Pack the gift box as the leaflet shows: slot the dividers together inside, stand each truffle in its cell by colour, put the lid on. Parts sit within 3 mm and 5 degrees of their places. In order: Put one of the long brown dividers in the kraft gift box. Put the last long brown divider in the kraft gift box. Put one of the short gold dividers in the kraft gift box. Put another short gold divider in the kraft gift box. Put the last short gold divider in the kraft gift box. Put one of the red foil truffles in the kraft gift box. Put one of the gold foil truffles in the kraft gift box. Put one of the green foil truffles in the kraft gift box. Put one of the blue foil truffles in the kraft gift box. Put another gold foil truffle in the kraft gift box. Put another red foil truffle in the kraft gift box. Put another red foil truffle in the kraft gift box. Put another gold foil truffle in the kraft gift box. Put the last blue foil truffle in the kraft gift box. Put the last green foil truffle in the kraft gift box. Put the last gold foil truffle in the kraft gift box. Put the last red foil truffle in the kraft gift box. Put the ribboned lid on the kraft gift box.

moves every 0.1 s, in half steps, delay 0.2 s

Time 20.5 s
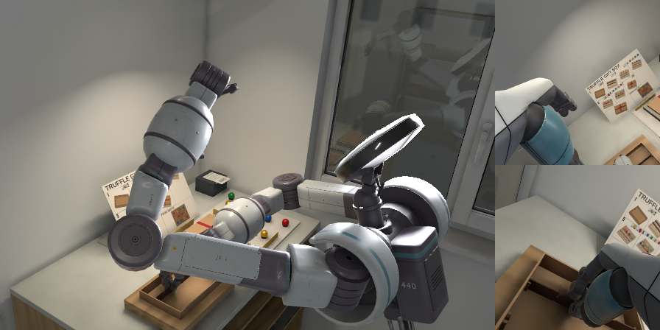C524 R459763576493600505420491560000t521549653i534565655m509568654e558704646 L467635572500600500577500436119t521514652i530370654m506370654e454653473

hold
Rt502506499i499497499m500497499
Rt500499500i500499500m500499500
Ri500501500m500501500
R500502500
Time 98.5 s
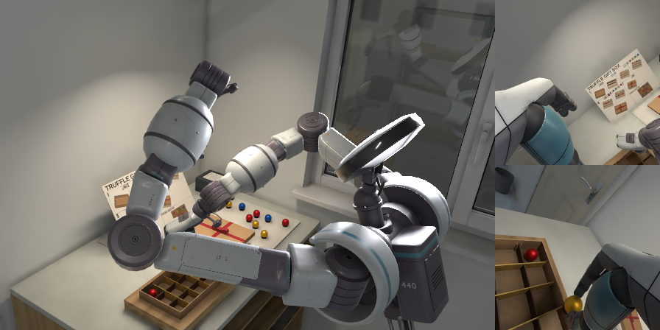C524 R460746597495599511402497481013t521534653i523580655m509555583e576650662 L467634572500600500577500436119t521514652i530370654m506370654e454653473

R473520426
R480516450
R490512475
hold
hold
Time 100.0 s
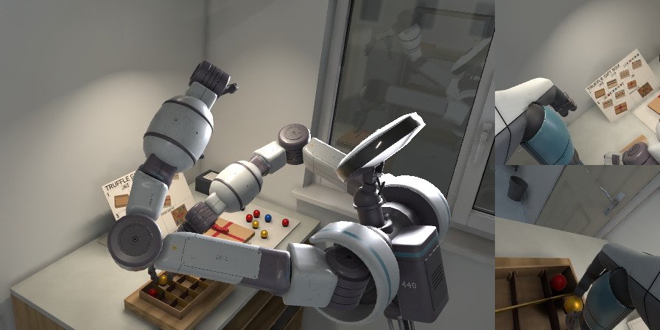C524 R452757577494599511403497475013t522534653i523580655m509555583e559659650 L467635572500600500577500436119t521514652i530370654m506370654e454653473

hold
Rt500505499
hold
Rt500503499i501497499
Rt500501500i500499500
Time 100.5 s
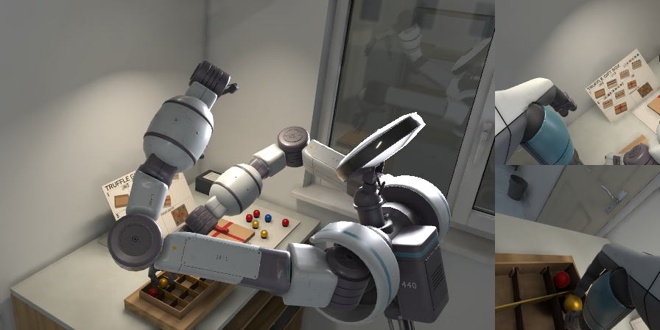C524 R452759577494599511403497474013t523534654i523580655m509555583e558661650 L467634572500600500577500436119t521514652i530370654m506370654e454653473

Rt500499500i500501500
hold
Rt501499500i500501500
Ri500501500
Rt500499500i500502500m500500502
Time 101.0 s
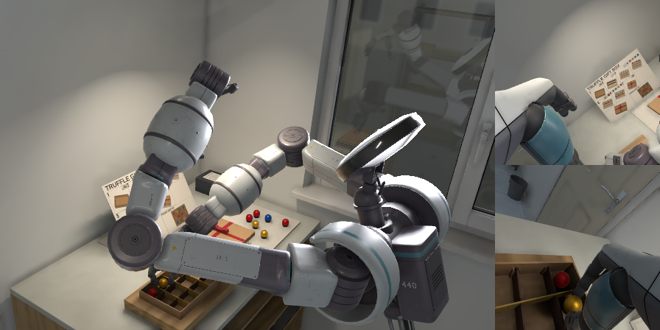C524 R452759577494599511403497474015t522532654i523581655m509555583e558661650 L467635572500600500577500436119t521514652i530370654m506370654e454653473

Rt499501500m500501504
Rm500500503
Rt499501500m500500503
Ri499502500
R500496500m500500502
R503478503m500499501
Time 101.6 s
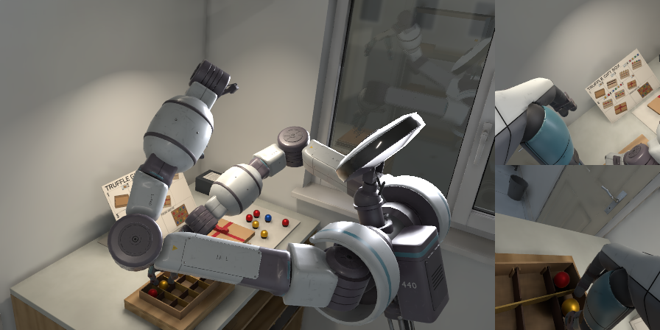C524 R452759577494599511403497474015t522533654i523582655m509555587e558661650 L467635572500600500577500436119t521514652i530370654m506370654e454653473

R508460509500502500500e515464509
R530456530497508500500m500500501e537460527
R554464554497512500500i500499500m500500502
R571482574496516498500m500500503
R579498580496518498500
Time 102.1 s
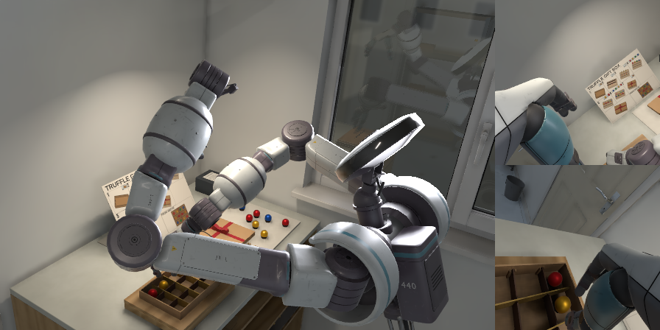C524 R456752581494599510403497478016t522533654i523584655m509554589e562656652 L467635572500600500577500436119t521514652i530370654m506370654e454653473

R583512582496518498500m499500502
R580510579496518498500
R580510579496518498500m500500501e595506549
R580508579496518498500e599504546
R579510580496518498500e601506542
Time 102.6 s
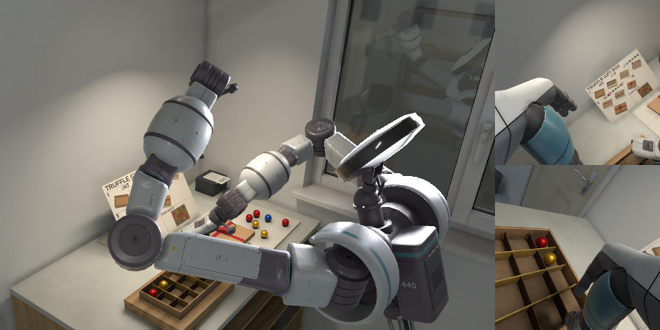C524 R477752601496600507400496494015t522533654i523583655m508554592e585657668 L467635572500600500577500436119t521514652i530370654m506370654e454653473

R579512580496516498500e600508534
R575518576499512498500e596510530
R567520567499510498500e589510523
R550522549
R532512533
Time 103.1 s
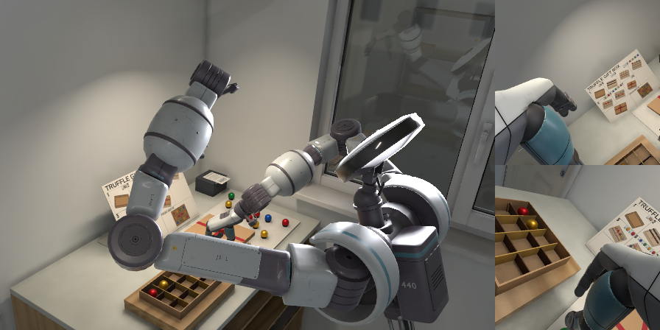C524 R497755621496600504400496507015t522533654i523583655m509554592e611659678 L467634572500600500577500436119t521514652i530370654m506370654e454653473

R515510516
R505504506
hold
hold
R500510490t500499500i500501500
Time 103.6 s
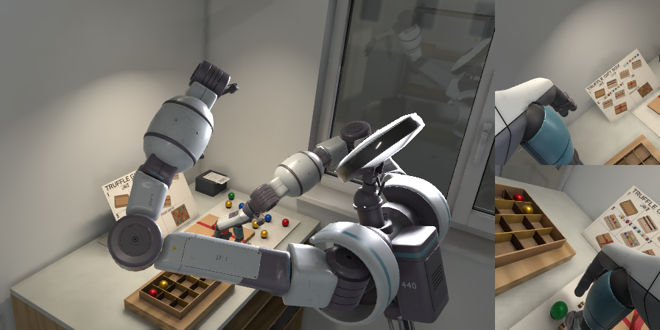C524 R504758627497600504400497509015t522533654i523583655m509554592e622661680 L467635572500600500577500436119t521514652i530370654m506370654e454653473

R499522483t500496500i500504500
R500534484
R499536493
R500532497
R502526499
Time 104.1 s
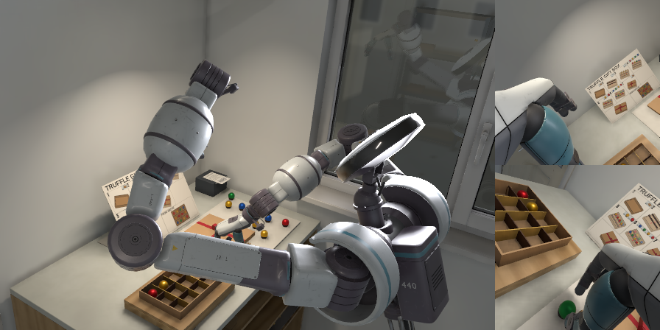C524 R504763625498600504400497509020t522530654i523586655m509554592e619664680 L467635572500600500577500436119t521514652i530370654m506370654e454653473

R500514500
hold
hold
hold
Rt500506500i500496500
Rt500507500i500494500
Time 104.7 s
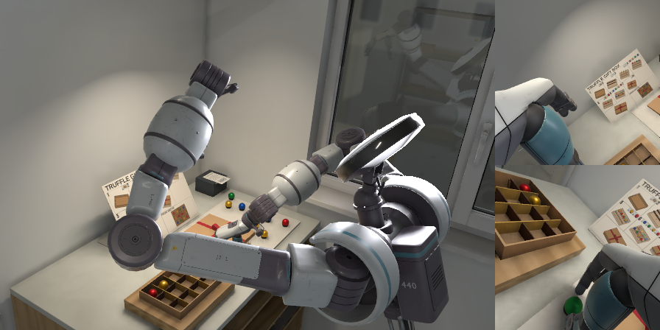C524 R503767624497600504400497509021t522529654i523587655m509554592e618668680 L467634572500600500577500436119t521514652i530370654m506370654e454653473

Rt499507500
Rt500506500i501494500
Rt500502499i500497499
Rt501505498i501494498m500500498
R500502500m500499496
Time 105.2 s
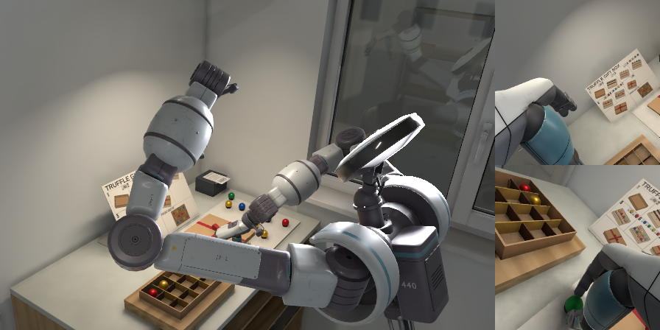C524 R503767625497600504400497509012t521535654i523582655m509554592e618668680 L467635572500600500577500436119t521514652i530370654m506370654e454653473

Rt501507499
R500490500m500500496e500486500
R500470500m500500496
R495448497
R488432489500496500500m500500497
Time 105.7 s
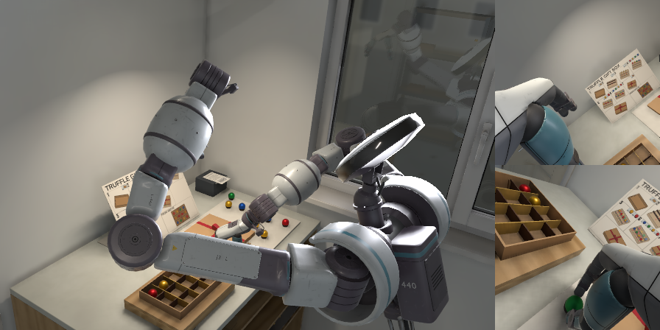C524 R503766625497600504400497509012t522536654i523581655m509554588e618667680 L467635572500600500577500436119t521514652i530370654m506370654e454653473

R471430474500490500500
R450444458500484500500m500501498e444454481
R432464445500482500500e421460476
R421478438500478500500
R418482435500478500500
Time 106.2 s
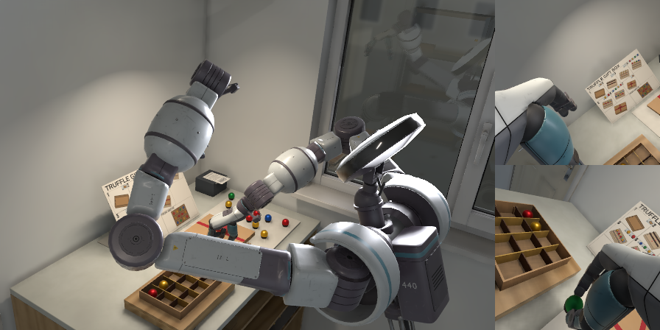C524 R496751618497600504400496501012t522536654i523581655m509554584e614657678 L468634572500600500577500436119t521514652i530370654m506370654e454653473

R421486435500478500500
R421488435500478500500e409480458
R421490435498478501500e411482454
R424498438498482501500
R430510443498488501500
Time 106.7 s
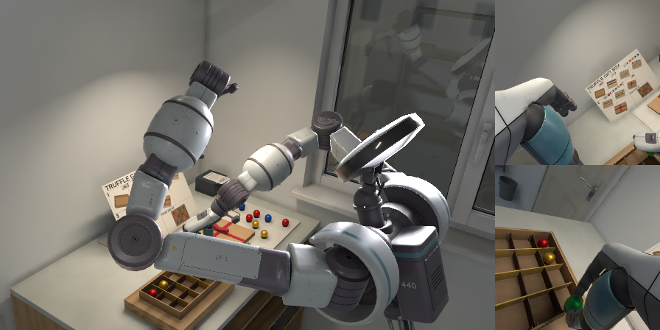C524 R475747602497600504402497481012t522536654i523581655m509555583e590651669 L467634572500600500577500436119t521514652i530370654m506370654e454653473

R443516456500494503500
R461516468
R479510484
R492504494500500500500
hold
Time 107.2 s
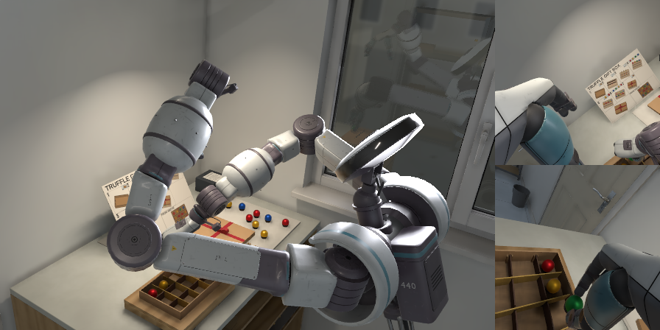C524 R460750589496600503404497473012t522536654i523581655m509555583e572652660 L467635572500600500577500436119t521514652i530370654m506370654e454653473

hold
hold
R501516502
R501530502500500503500
R501536502
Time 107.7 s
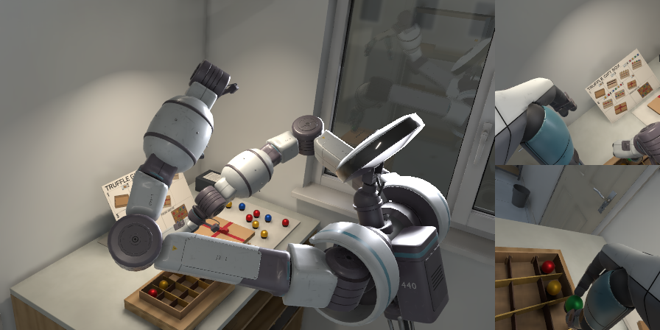C524 R459750589496600503404497473012t522536654i523581655m509555583e571653659 L467635572500600500577500436119t521514652i530370654m506370654e454653473

R501532502
R501528502e496510498
R500524500e496508498
R499512498e496506498
Re497508500
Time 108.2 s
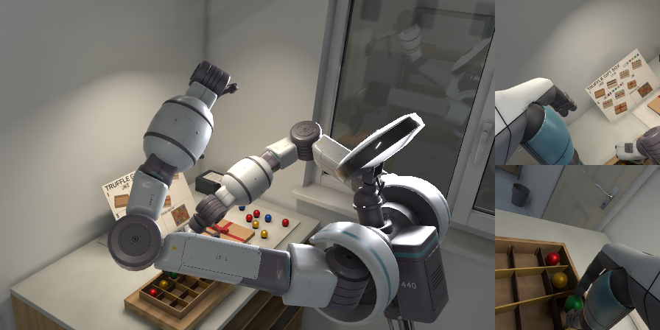C524 R460758590495600503404496473012t522536654i523581655m509555583e570658660 L467634572500600500577500436119t521514652i530370654m506370654e454653473

hold
hold
Rt501504499i500496500
Rt500501500i500499500
Rt500499500i500500499
Ri500501499
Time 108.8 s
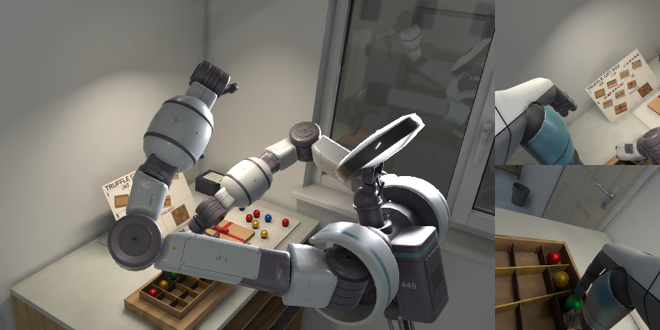C524 R459759590495600503404496473012t522536654i523582655m509555583e570659659 L467634572500600500577500436119t521514652i530370654m506370654e454653473

Rt500499500i500501500
hold
hold
Ri500501500
hold
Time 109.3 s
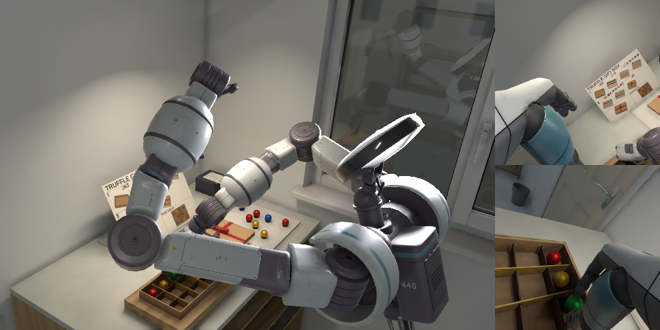C524 R460759590495600503404496473014t521534654i523582654m509555583e570659659 L467635572500600500577500436119t521514652i530370654m506370654e454653473

Ri500502500
hold
R500496500
R503480503
R505460509500502500500i499502500
R522452531499508498500t500499500m500500501
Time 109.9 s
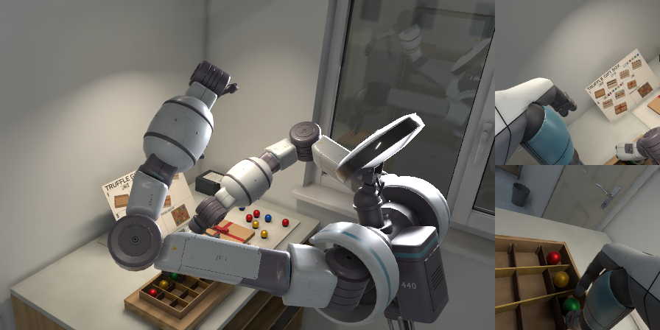C524 R460759590495600503404496473015t522534654i523583654m509555583e570659659 L467635572500600500577500436119t521514652i530370654m506370654e454653473

R541458557499514498500i500499500m500500505
R556478578500520500500i500498500m500500507
R564494587500524500500m500500506e584498545
R565504589499524498500m500499504e588502544
R563504590500524500500m499500503e586506539
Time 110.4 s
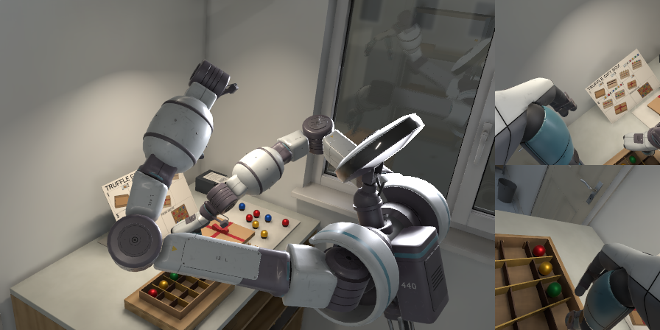C524 R469750602495600503401496485015t521533654i523584654m509554589e581653666 L467635572500600500577500436119t521514652i530370654m506370654e454653473

R564506587500524500500e590510538
R565504589500522500500e587506530
R565504589499522498500
R565504589499524498500
R565504589500524500500
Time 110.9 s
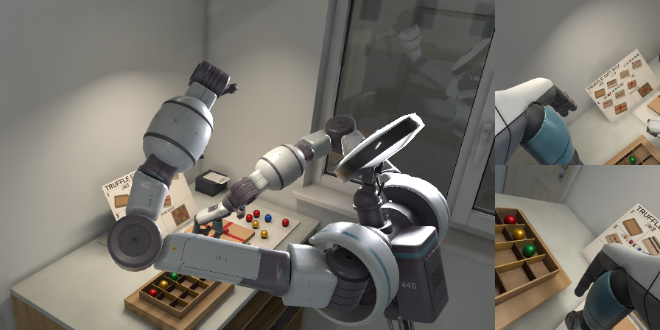C524 R486751625495600503400495506015t521533654i523583654m508554592e605655676 L467635572500600500577500436119t521514652i530370654m506370654e454653473

R563504590500524500500e584506514
R563506590500524500500
R564504587502524499500
R565504589500524497500
R565502589499524498500e581504501
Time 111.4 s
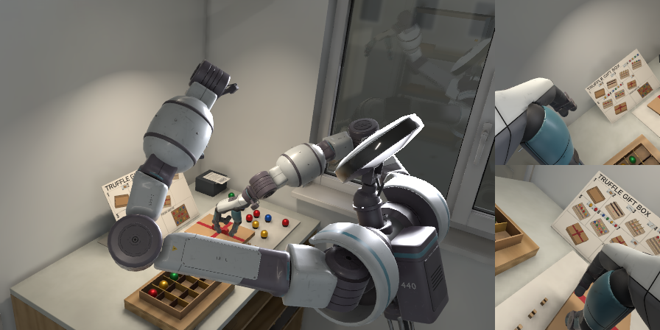C524 R503752649495600503404495527015t521533654i523583654m508554592e629658681 L467635572500600500577500436119t521514652i530370654m506370654e454653473

R563504590500524500500e576504498
R563504590500524500500e577506496
R565506589500524500500e573512495
R565504589500524500500e573512492
R563500590500524500500e566510490
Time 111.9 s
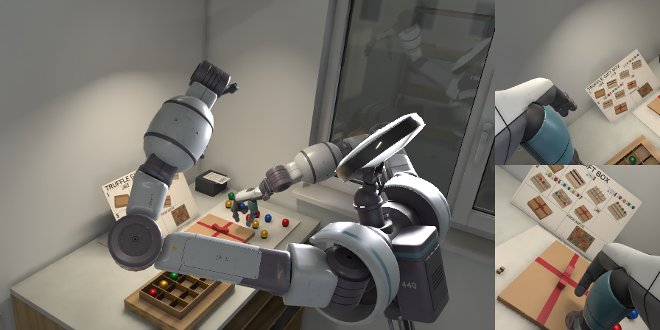C524 R521753672496600503412495548015t521533654i523583654m508554592e650661681 L467635572500600500577500436119t521514652i530370654m506370654e454653473

R563502590500524500500e558508489
R568514586500522497500
R562506589502520499500
R558510584500516500500
R554518572500512500500
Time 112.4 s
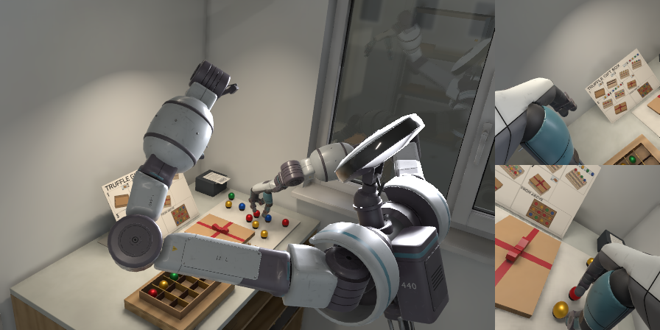C524 R538754695497600503424496565015t521533654i523583654m508554592e668664678 L467634572500600500577500436119t521514652i530370654m506370654e454653473

R540516555e529504492
R528514537
R512508518
R504504505
hold
